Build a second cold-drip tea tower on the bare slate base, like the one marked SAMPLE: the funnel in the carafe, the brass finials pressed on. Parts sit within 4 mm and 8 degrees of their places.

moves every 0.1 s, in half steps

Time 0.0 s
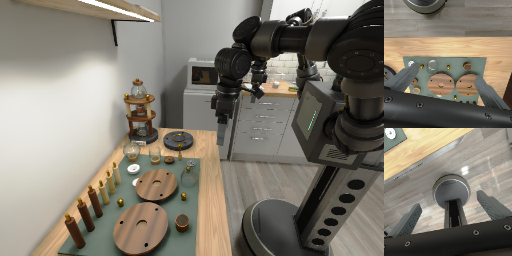C528 R580568461500600500529500596110e634480502 L528570370500600500471500404110e577500331

hold
R500496500 L500496500
R500490500e500490500 L500490500e500490500
R500478500e500478500 L500478500e500478500
R500468500e498464500 L502466502e500466498
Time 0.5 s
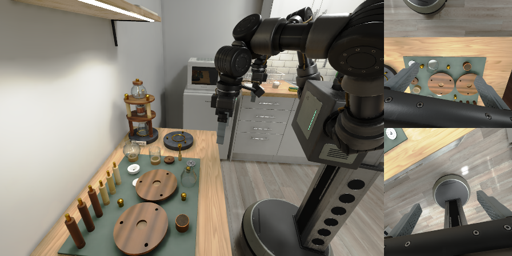C528 R580567461500600500529500596110e634479502 L527569369500600500471500404110e577498331

R502458500e500456500 L502456500e500458500
R502448500e502452500 L500448500e502452502
R500440500e506450500 L500442500e502448506
R500444500e504452500 L500446502e502450504
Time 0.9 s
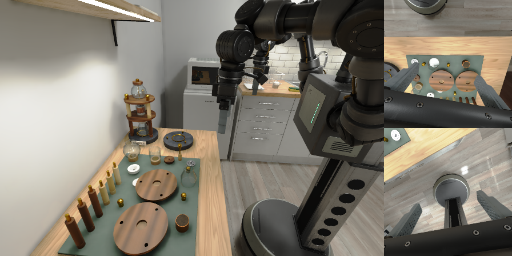C528 R580557461500600500529500596110e634470502 L528558369500600500471500404110e577489331

R500452502e502454500 L500450500e500452502
R502456500e500454500 L500454500e500454500
R500454500e500454500 L500454500e500454500
R500454500e500454500 L500456500e500454498
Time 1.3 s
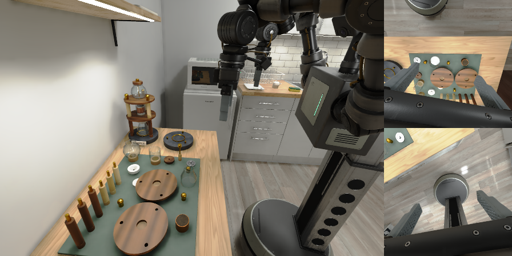C528 R580549461500600500529500596110e635461501 L528550370500600500471500404110e578480332

R500452500e500454500 L500452500e500454500
R500454500e500454500 L500454500e500454500
R500456500e498454500 L500456500e500456500
R500456500e500454500 L500456500e500454498
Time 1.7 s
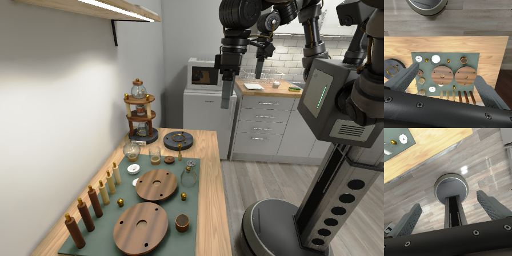C528 R580539461500600500529500596110e635452501 L528540370500600500471500404110e578471332

R500454500e500452500 L500452500e500452500
R500452500e500452500 L502450500e500452500
R502454502e498454502 L502454500e500454498
R502452502e500454502 L502454500e500454500
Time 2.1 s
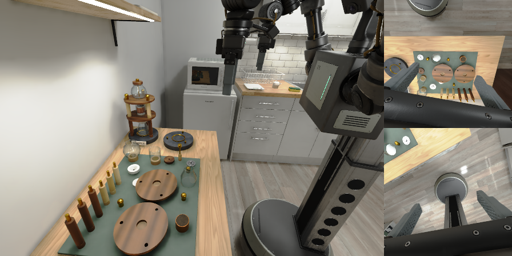C528 R580530461500600500529500596110e634443501 L528531369500600500471500404110e578462331

R500454500e500454500 L500454500e500454500
R500452500e500452498 L500452502e500452502
R500454500e500452500 L500452500e500452500
R500454500e500452500 L500454500e498454500
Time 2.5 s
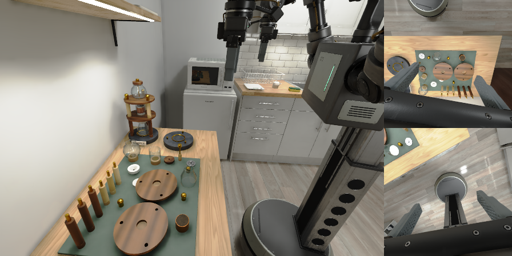C528 R580521461500600500529500596110e635434501 L528522370500600500471500404110e578453332

R500456500e498454500 L500456500e498454498
R500460500e496454500 L500460500e498456496
R500468500e494458502 L500468500e496460494
R500480500e496472502 L500480500e498474496
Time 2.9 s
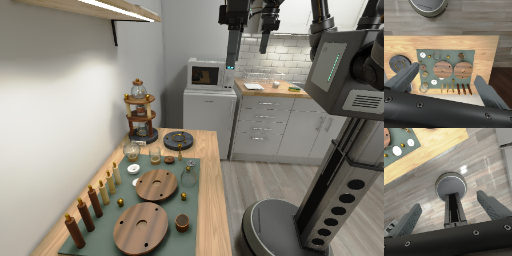C528 R580513461500600500529500596110e634425502 L528515369500600500471500404110e577445331

R500490500 L500490502e498488498
L500496500
hold
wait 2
L500500500500502500500
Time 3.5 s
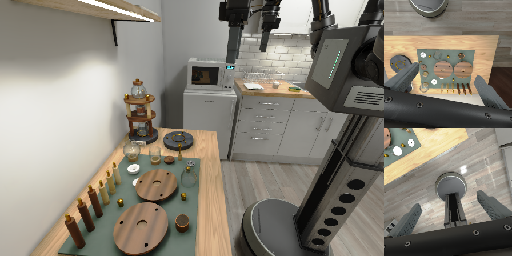C528 R580512461500600500529500596110e633424502 L528514369500600500471500404110e577443331

L498506500500506500500
L496518500498516500500
L494534498496528498500
L492548499496540498500e474526496
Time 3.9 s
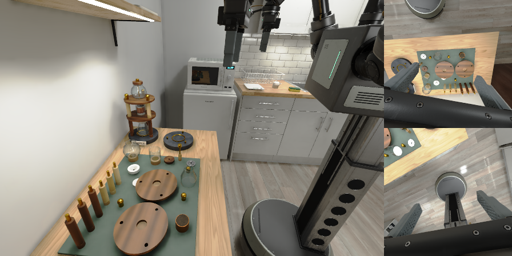C528 R580512461500600500529500596110e633424502 L527517369500600499462499407110e575444331

L490562499496552496500e467536493
L490574497496564496500e463544491
L490586497496574496500e461548491
L492594499498580496500e461554487
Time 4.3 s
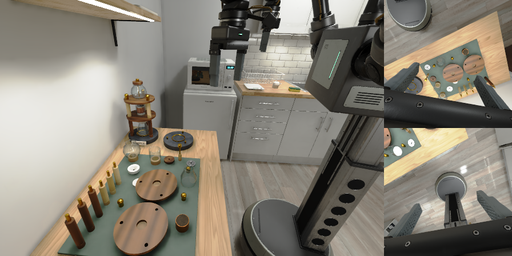C528 R580512461500600500529500596110e634424502 L525530369502600496429498430110e569452329

L496602498498586496500e459560487
L502608500500592494500e461566485
L508608499500596494500e463570483
L512610501502598494500e466572481
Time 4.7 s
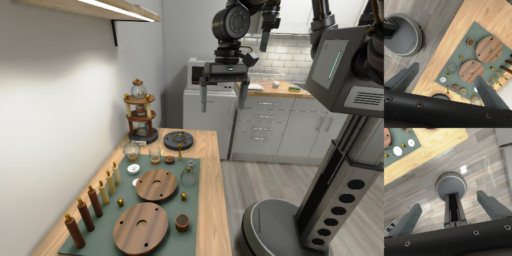C528 R580512461500600500529500596110e634424502 L525551369502600494402501482110e561464327

L518608501504598496500e470572480
L522606502504596496500e474574480
L526598502506592498500e480572479
L530590502506586498500e484568479
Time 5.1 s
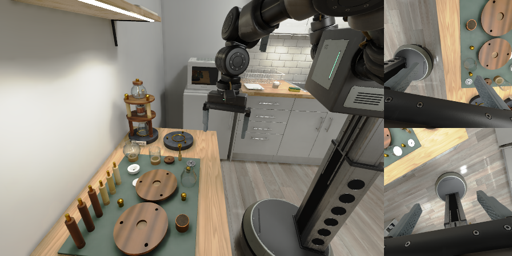C528 R580512461500600500529500596110e634424502 L529571369501600495410504544110e555478324

L532582503506582498500e488564479
L532574501506574500500e493556483
L528564502506564500500e496552480
L526552502504556500500e497544484
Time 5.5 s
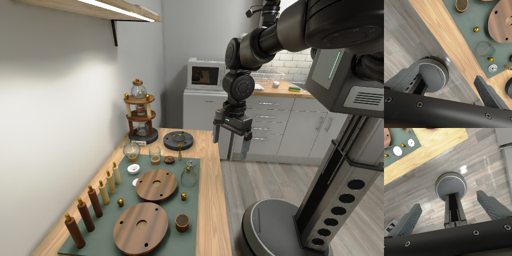C528 R580512461500600500529500596110e634424502 L535586369501600498442502582110e554489320

L524542502504546500500e499538486
L520532502502536502500e499526492
L514522501502524502500e501520492
L508512499500514500500
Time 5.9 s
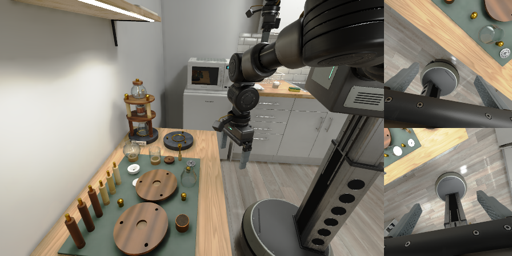C528 R580512461500600500529500596110e634424502 L538593370500600500465500594110e553495318

hold
L500500500
hold
hold
B502500501
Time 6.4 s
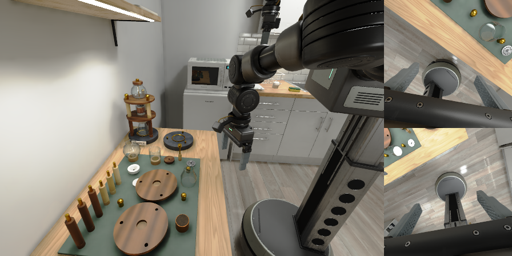C528 R580512461500600500529500596110e634424502 L539593370500600500467500595110e553496318

B511500506
B526500515
B541501524
L488506501 B552501531
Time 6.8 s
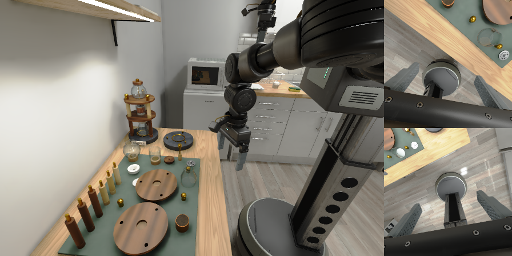C528 R572511460499600500525500597110e622424503 L533592367499600500464500593110e548496317

B558502534
R492502499 L496504498 B558502533
B553502530
B542501523
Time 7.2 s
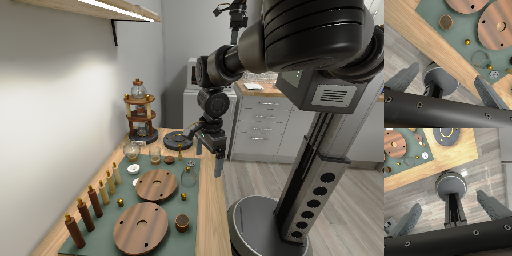C528 R543512456501600500516500599110e592424504 L514594360501600500455501589110e537496311

B527501515
L506496502
B502500493
L508494503500500502500 B499500477
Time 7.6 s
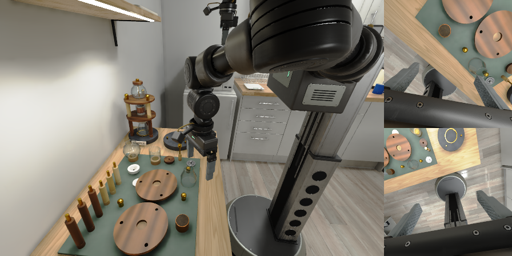C528 R536512455500600500514500599110e583424504 L509594359501600500453501588110e532496310

R508498503 L504496504 B500500462
B500500448
L493502507 B500500437
R496502506 B500500429
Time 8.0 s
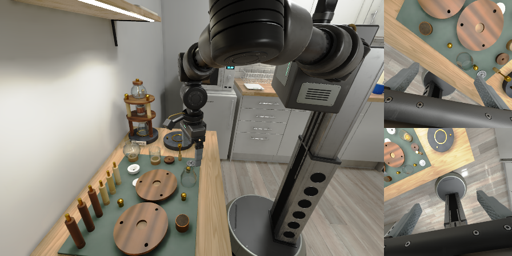C528 R540512468500600500527500596110e594424509 L501593376500600500466500594110e517496325

R504498504 B500500425
B500500423
L502498500 B500500426
B500500431
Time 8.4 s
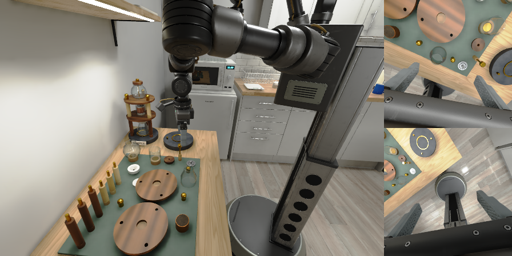C528 R551512487500600500548500588110e612424516 L492593406500600500487500599110e496496352

B500500439
B500500449
R500500498 L502500498 B500500463
B500500478
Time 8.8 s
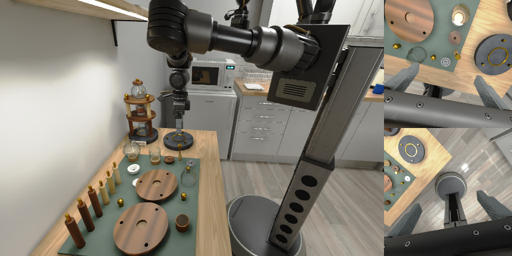C528 R559512498500600500559500580110e624424518 L489593426500600500501500600110e485496374

L502498496
R498500494 L500500494
hold
hold
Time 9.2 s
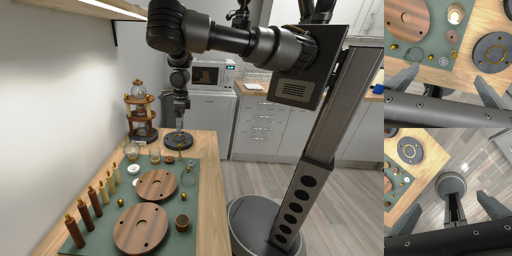C528 R560512499500600500561500579110e625424518 L489593429500600500503500600110e485496375

hold
hold
L505482490
L510470471
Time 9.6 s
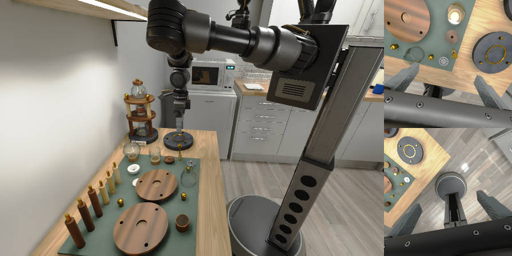C528 R561512499500600500561500579110e625424518 L490592428500600500503500600110e485496374

L519474436
L529496411500500500460
L532530399500498500460
L531560407500498500460
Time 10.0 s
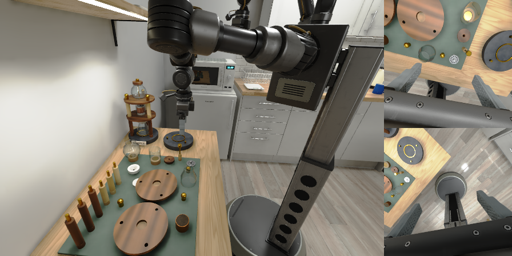C528 R561512499500600500561500579110e625424518 L494591414499600500503500600095e489497359

L528586420500498500470
L523598436e520570444
Re500500500 L520604444e520576454
L516600451500498500500
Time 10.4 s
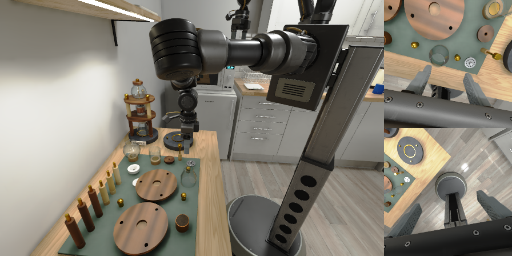C528 R560512499500600500561500579110e625424518 L499609400500600500502500600065e493510348

L515582461
L510558473
L505530488
hold
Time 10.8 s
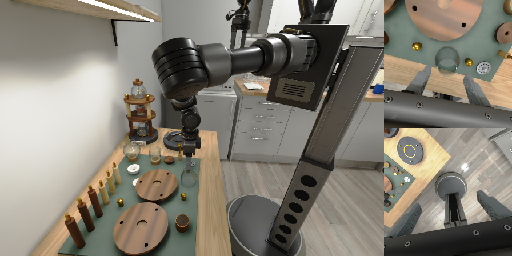C528 R560512499500600500561500579110e625424518 L501621394500600500501500600065e495517344

hold
hold
hold
hold
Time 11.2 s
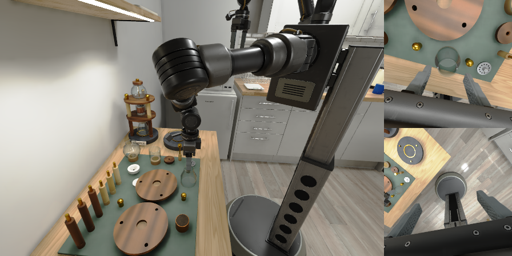C528 R561512499500600500561500579110e625424518 L501622394500600500501500600065e495517344

L502514500
L502528500e500522506
L502536500e499524508
L500534500e499522508
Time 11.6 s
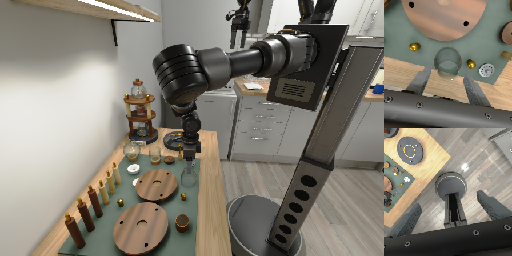C528 R561512499500600500561500579110e625424518 L501626394500600500501500600065e495520345

L500526500500500500500e499516508
L500520500500500500476
L500512500500500500500
hold
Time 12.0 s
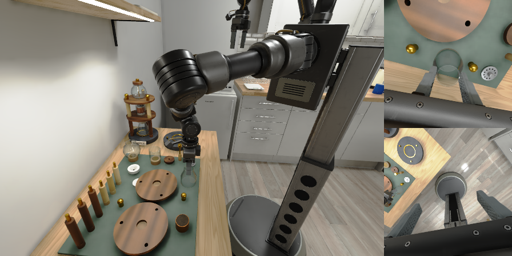C528 R560512499500600500561500579110e625424518 L501630394500600500501500600045e494522346

hold
L502502500
L502502500500500500495
L502498500
L502480500
L500454500
